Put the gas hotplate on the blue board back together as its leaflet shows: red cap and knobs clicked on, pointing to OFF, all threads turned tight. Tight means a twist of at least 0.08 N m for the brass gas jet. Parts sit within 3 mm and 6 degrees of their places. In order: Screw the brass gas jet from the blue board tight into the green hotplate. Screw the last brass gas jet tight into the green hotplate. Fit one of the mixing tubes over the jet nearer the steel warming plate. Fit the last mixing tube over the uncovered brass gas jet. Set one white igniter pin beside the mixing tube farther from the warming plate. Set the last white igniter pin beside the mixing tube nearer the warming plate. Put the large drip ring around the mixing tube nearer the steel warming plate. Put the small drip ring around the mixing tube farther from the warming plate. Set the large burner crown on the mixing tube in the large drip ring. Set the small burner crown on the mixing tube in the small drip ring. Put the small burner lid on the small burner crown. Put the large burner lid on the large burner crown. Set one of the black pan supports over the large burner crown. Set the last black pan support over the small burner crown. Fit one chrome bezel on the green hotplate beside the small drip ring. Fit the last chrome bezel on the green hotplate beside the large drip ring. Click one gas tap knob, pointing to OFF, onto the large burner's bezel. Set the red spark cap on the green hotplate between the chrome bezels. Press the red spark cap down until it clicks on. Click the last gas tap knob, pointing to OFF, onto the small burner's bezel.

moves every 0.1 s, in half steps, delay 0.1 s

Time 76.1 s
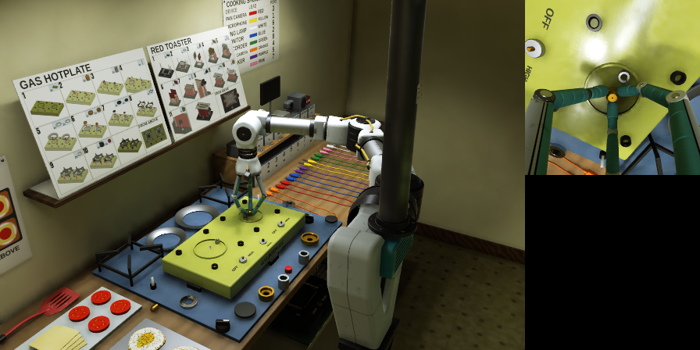C526 R487706600501600500414501551014t500487699i511507699m488507699e575634587

hold
R501498496502516501500
R499498497501536503500
R499498497501574503500
R499498497501610503500
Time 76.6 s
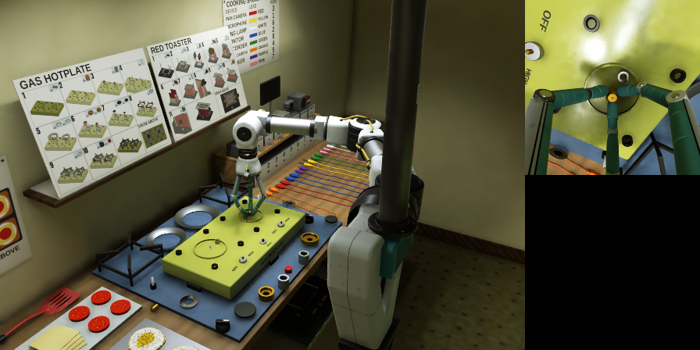C526 R487706600501600500417501556014t500487699i511507699m488507699e575634587

R499498497499636502500
R499498497500648500500e500498500
R499498497500652500500
R499498497500654500500
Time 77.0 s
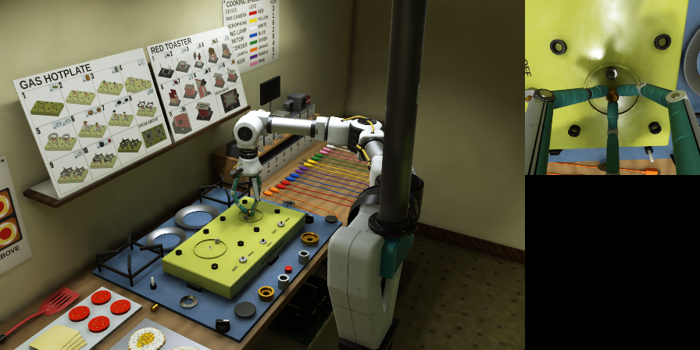C526 R487706600500600500475500597013t500487699i511507699m488507699e575634587

R501498496502654501500
R501498496502656501500
R501498496500656500500
R499498497500656500500e497498501
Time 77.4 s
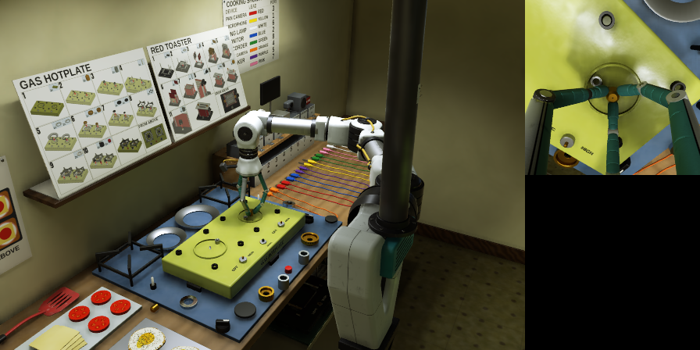C526 R487706600500600500554500584014t500488699i512507699m489508699e576635587

R499496497500656500500
R499496497500654500500
R501498496500654500500
R501498496500656500500t500505499i491497498m508493496
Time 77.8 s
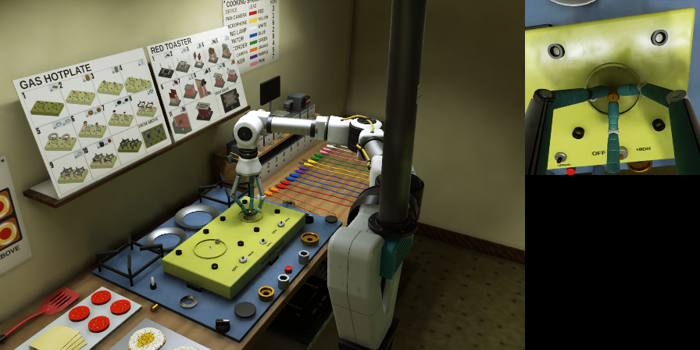C526 R487706600500600500599500517014t500488699i512507699m489508699e575634587

R501498496500656500500
R501498496501656498500e500498500
R501496496501654498500
R499496497500654500500i490497496m506494497
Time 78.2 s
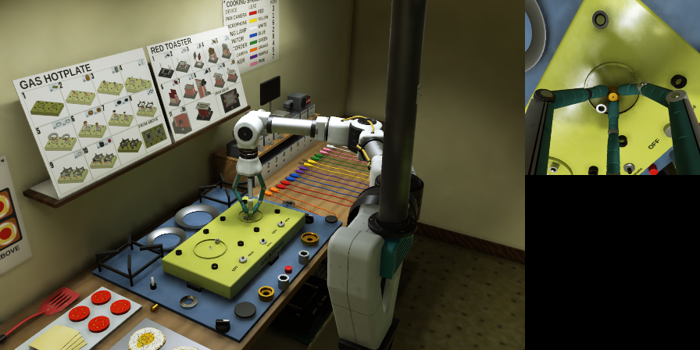C526 R487706600500600500579500439013t500487699i512507699m490507699e575634587

R499496497500656500500
R501496496500656500500
R501496496500656500500
R501496496500656500500e497498501
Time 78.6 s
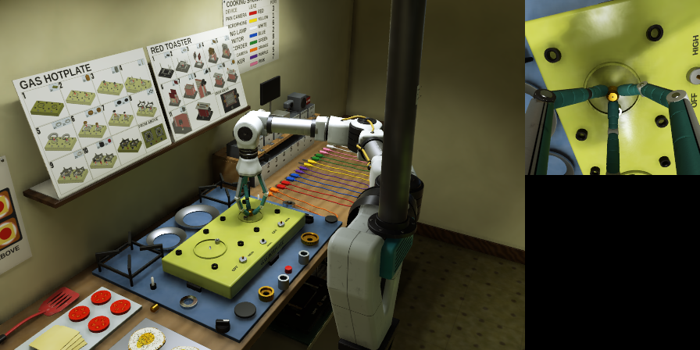C526 R487706600500600500509500400013t500487699i512507699m490507699e575634587

R501496496500654500500
R501496496500656500500i492497498m506494498
R501496496500654500500
R501496496500652500500
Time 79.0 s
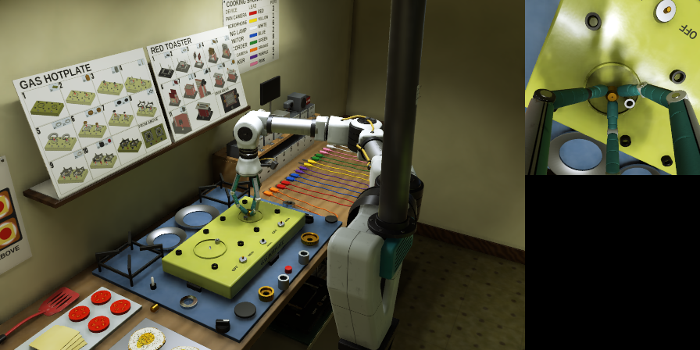C526 R487706600500600500433500426014t500486700i511507699m489506699e576634587

R501496496500638500500
R499496497500618500500t500507498i494496498m508495497
R501498496500580500500
hold
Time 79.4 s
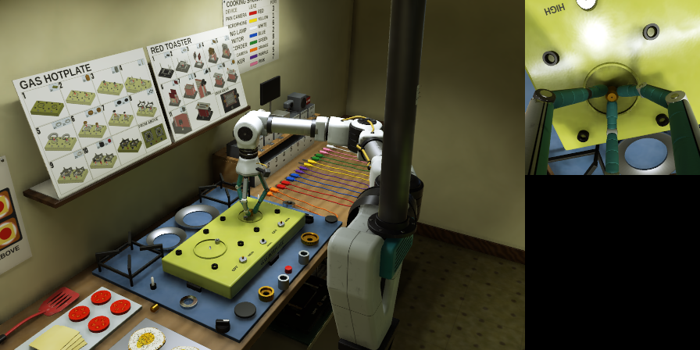C526 R487706600500600500402500482014t500486700i511507699m488506699e576635587

hold
R501496496
hold
Ri494495498
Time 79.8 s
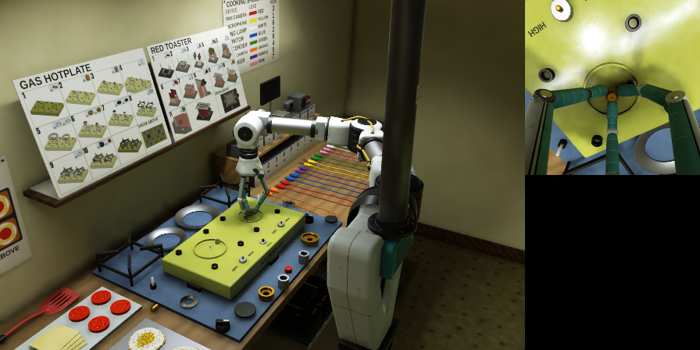C526 R487706600500600500400500502014t500486700i511507699m488506699e576635587

R501496496500496500500t500505498i496496498m506496497
R501494496500478500500t500502499i498499499m502499499e500494500
R501494496500452500500t500499500i500501500m499500500
R501492496500412500500t500499500i501501500m499501500
R499494497500380500500t500498500i502501500m499501500
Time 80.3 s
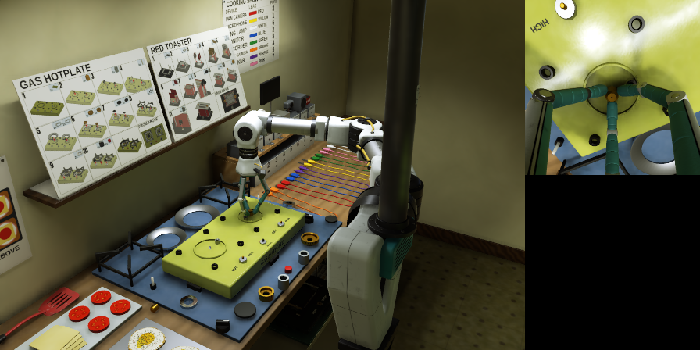C526 R487706600500600500401500488016t500485700i511508699m487507699e576634587

R499496497500356500500t500498500i503501500m499501500
R501498498500346500500t500498500m498501500
R501498498500342500500m499501500e500496500
R502496497500340500500i501500500
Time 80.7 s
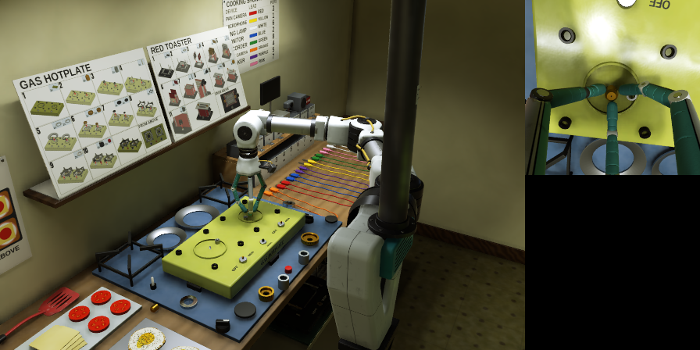C526 R487705600500600500435500424021t500483700i514509699m485508699e575634587

R501496498502340501500
R501496496502340501500i501500500
R499498497500340500500
R501498496500340500500m499500500
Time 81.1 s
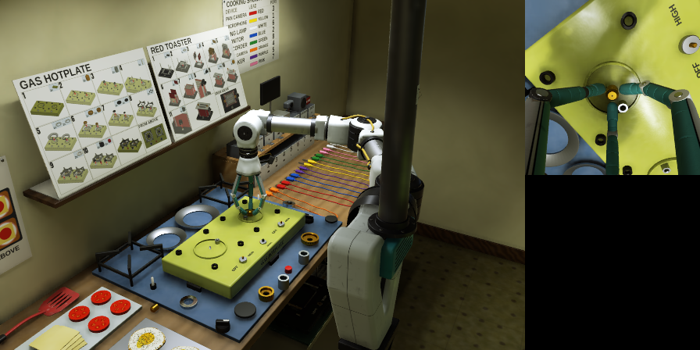C526 R487705600500600500514500401022t500482700i515509699m485509699e576634587

R499496497500340500500
R502498497500340500500
R502498497500340500500e500498500
R501498498500340500500
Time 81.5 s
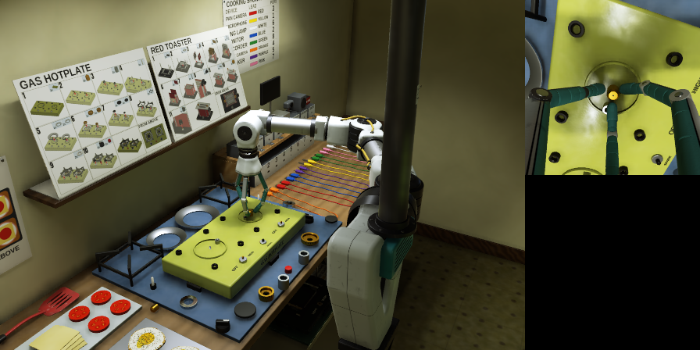C526 R487705600500600500577500437023t500482700i515509699m484509699e575634587

R499496497500340500500
R499496497500340500500
R501496496500340500500
R502498497500340500500
